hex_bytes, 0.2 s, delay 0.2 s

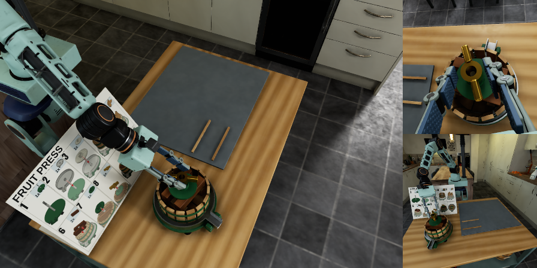R -64 786 402, 64 76 -10, -15 0 -99, 46. Base. Camera 1867, 0 82 57, 100 0 0

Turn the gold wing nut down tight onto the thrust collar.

88D8547977F97FE806AB6800800800
